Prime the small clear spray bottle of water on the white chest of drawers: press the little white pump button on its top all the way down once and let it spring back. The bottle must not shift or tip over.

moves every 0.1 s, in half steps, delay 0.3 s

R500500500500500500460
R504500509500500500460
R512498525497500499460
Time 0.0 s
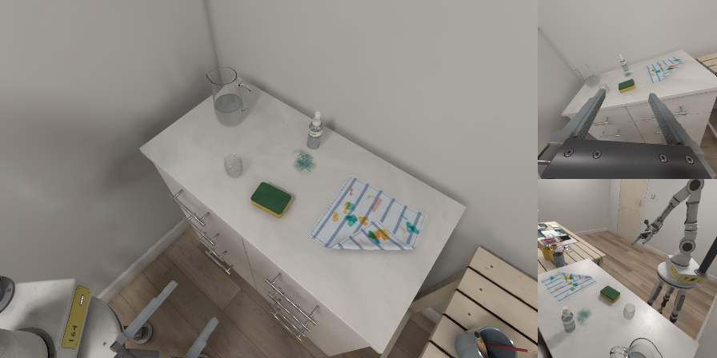C557 R465631273549526583572542445080e394541240

R524498548493502499460
R532498569490504498460
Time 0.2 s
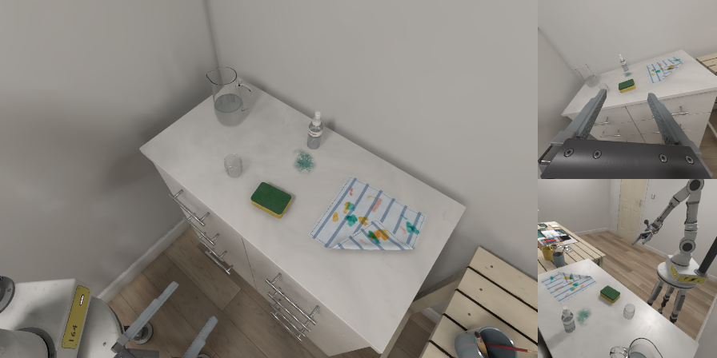C557 R465631273549526583572542445069e394541240

R539500583488504499467
R543500590488504499500
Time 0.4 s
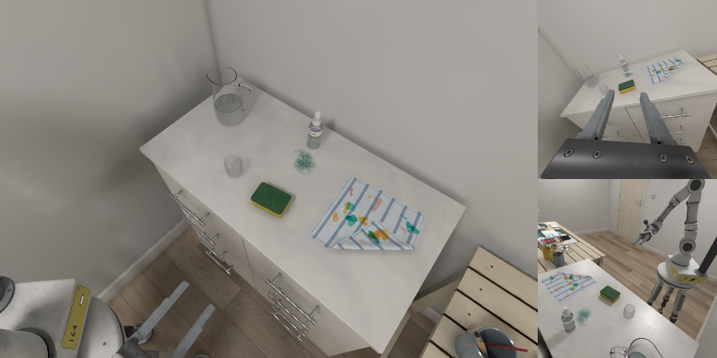C557 R467630277549527583572541444040e394541241

R543500590488504499500
R544500594487504497500
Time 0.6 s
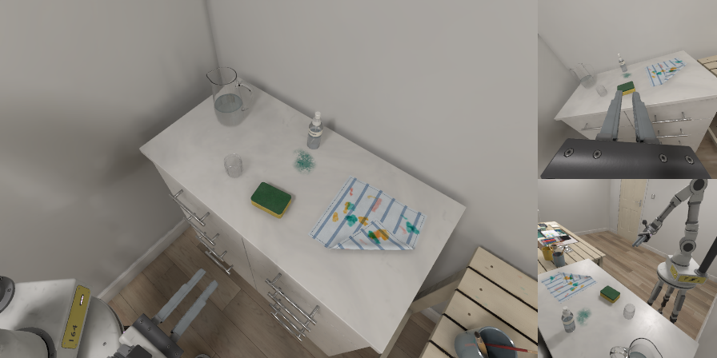C557 R471630285550530581571538442011e393541243

R544502594486504498500
R544504594487504500500
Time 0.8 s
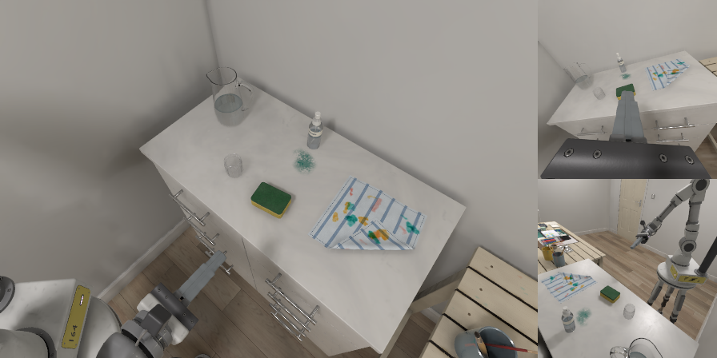C557 R476630295551534579571536439000e392540246

R544504594488504499500
R544504592487504497500
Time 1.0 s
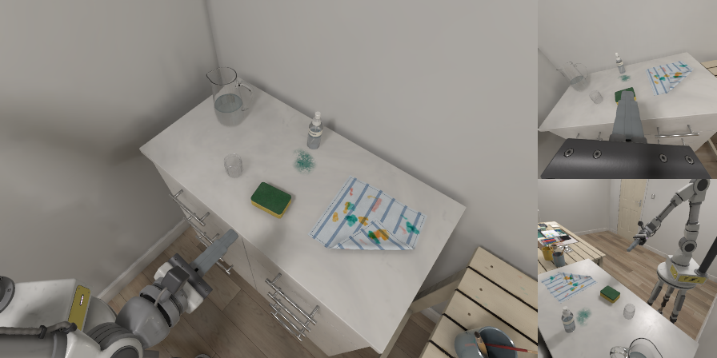C557 R481631305552537577570532437000e393541248

R544506594487504497500
R545508591488506499500
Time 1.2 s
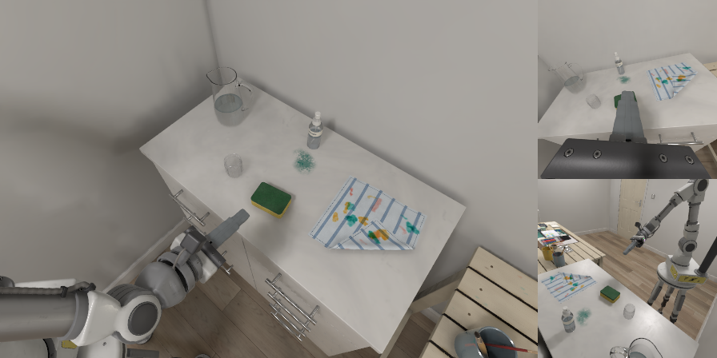C557 R485631315553541574570529435000e396541251

R545510591488506499500
R544510592486504498500
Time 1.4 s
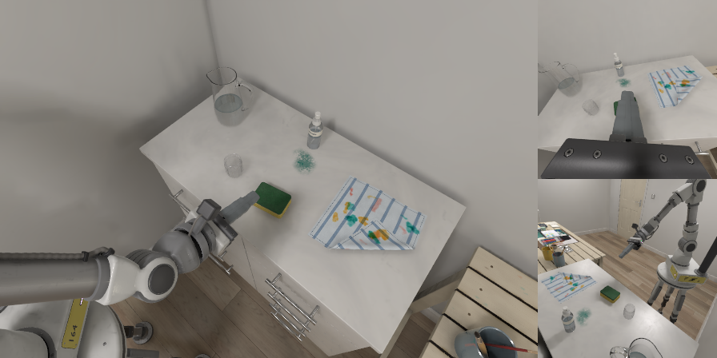C557 R490631325554544572569525432000e400542254

R545510591486504498500
R546510593487504497500
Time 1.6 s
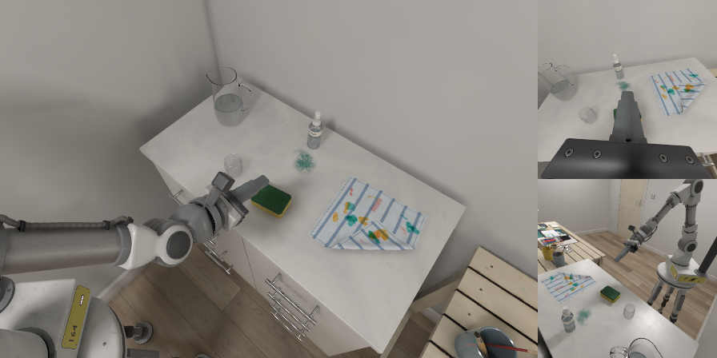C557 R495632335556547569568522430000e405544257

R545512591488504499500
R544512590487504497500
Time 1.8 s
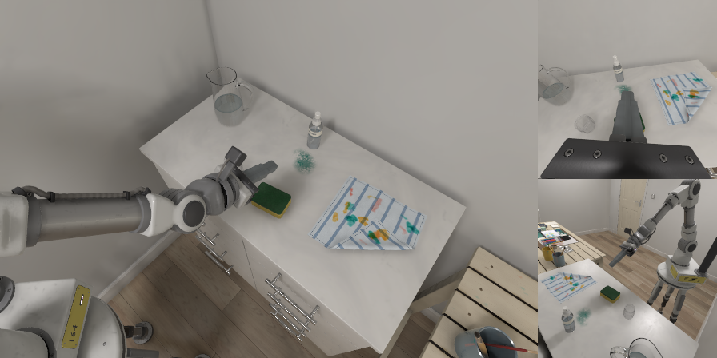C557 R500633346557550566567518428000e409547262

R546514589487504497500
R545514591487504497500
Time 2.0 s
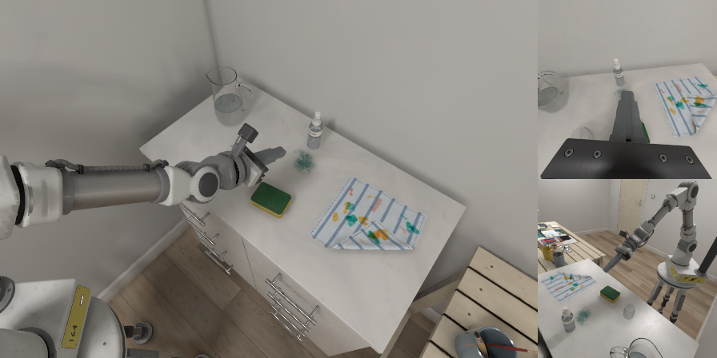C557 R504635356558552563566515427000e413551269

R546514589487504497500e539562565
R543514586487504497500
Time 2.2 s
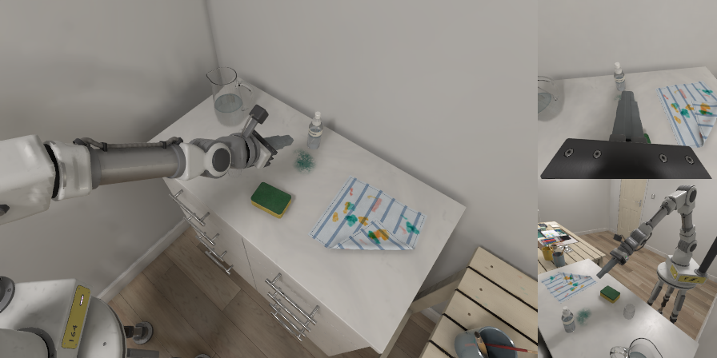C557 R509636366559555559565511425000e417555277

R541514573490504498500
R532512560492502497500
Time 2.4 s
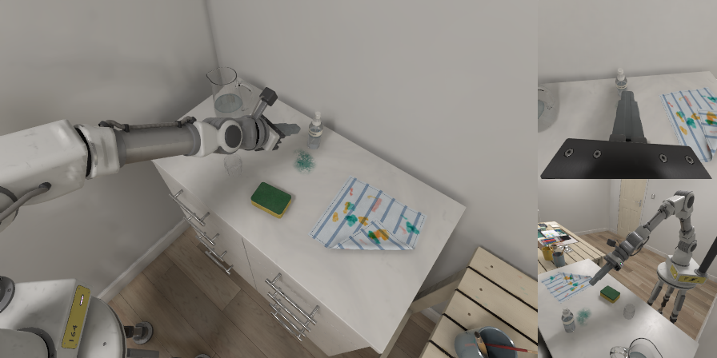C557 R514638376560558556565507424000e421561285

R522508540
R512506523497502499500
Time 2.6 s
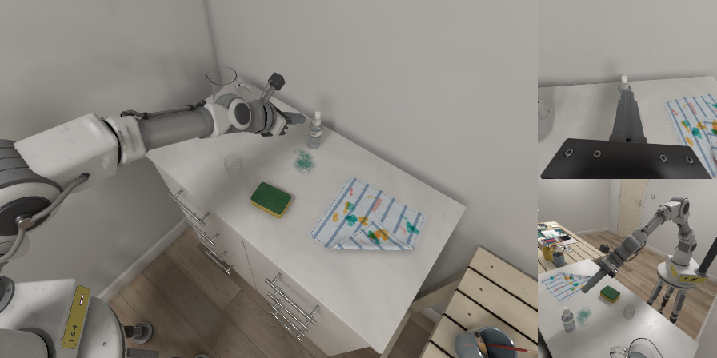C557 R518639385561560552563503423000e425568290

R507502510
hold
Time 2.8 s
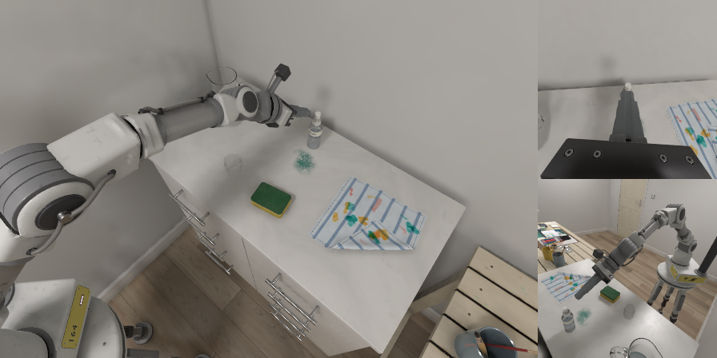C557 R521640391561561550563501422000e429575295

hold
hold
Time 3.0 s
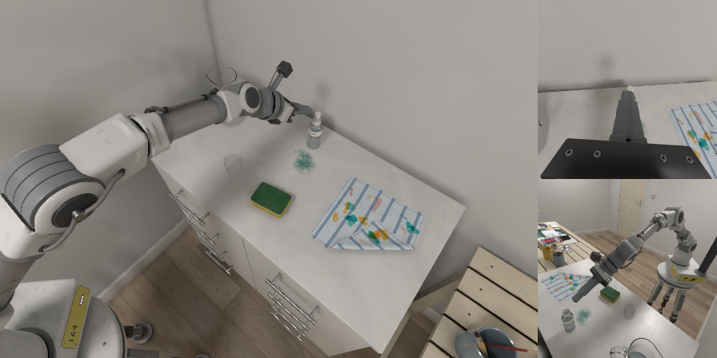C557 R522641393562561549563500422000e430578297

R503500501
R509500504
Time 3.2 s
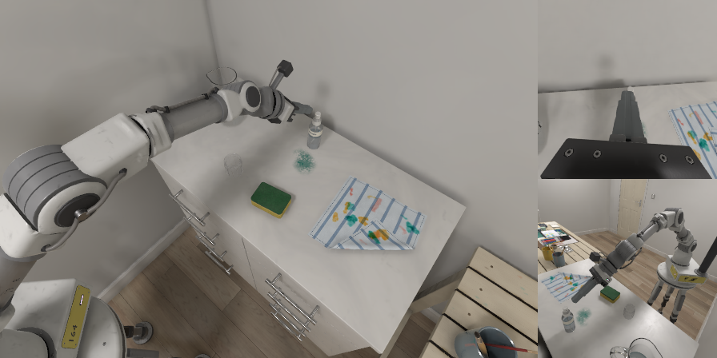C557 R522641393562561549562500422000e431579298

R515502508
R522504509
R526508512
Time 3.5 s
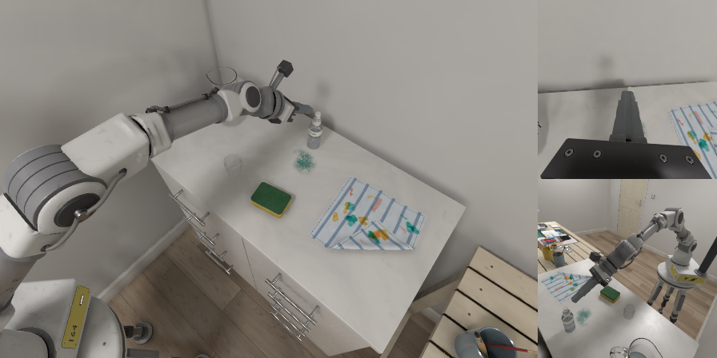C557 R523641393562561549562500422000e431579298

R526510512
R521512512
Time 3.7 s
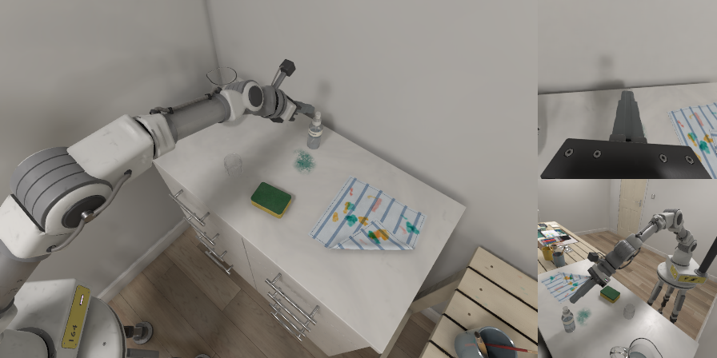C557 R524641394562561549562500422000e432581298

R515514508
R509518504
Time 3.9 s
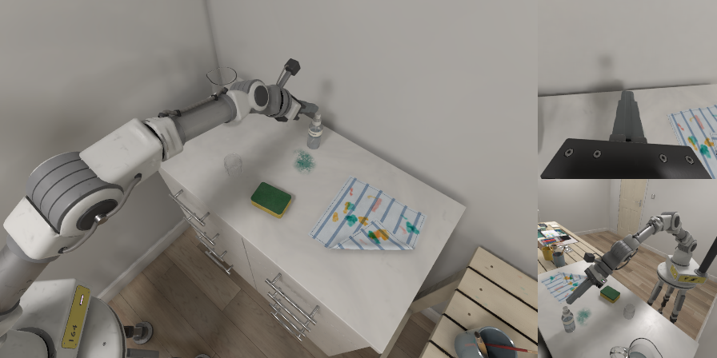C557 R527642395562561549562500422000e434585299

R504518503
R500520500
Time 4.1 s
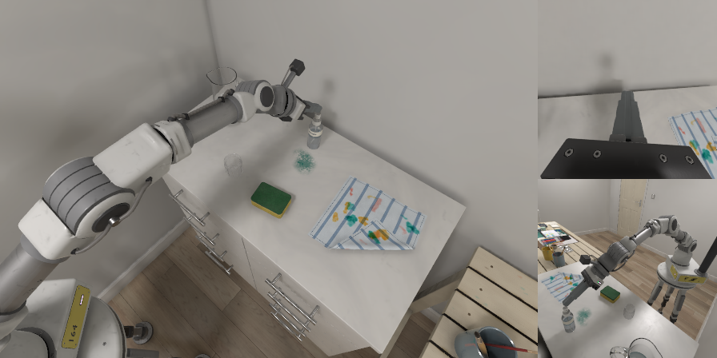C557 R529643396562561549562500422000e436589300

R497520499
R496530497
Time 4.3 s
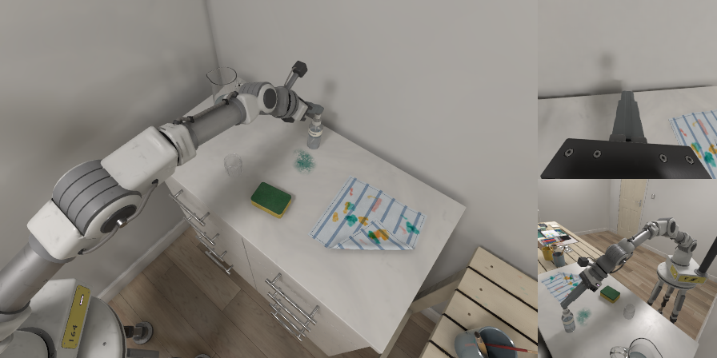C557 R530645396562561549562500422000e437591301

R499534498
R499538498
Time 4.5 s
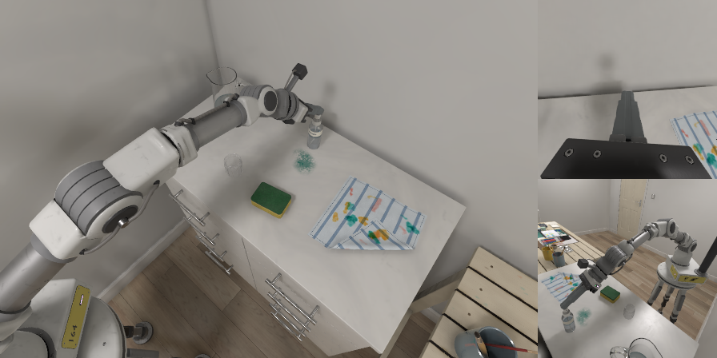C557 R531646397562561550562500422000e437592301

R497540499
R495542498
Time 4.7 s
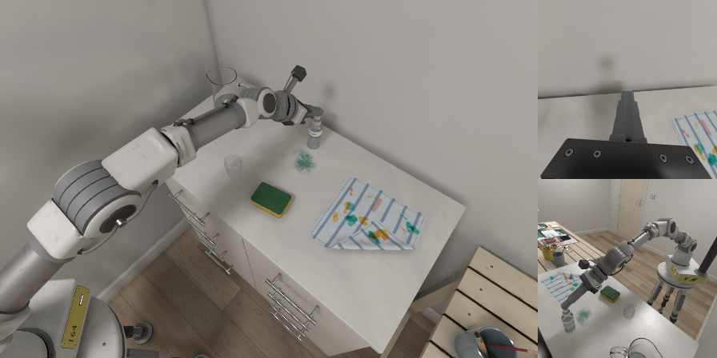C557 R530647396562560550562500422000e437591301

hold
hold
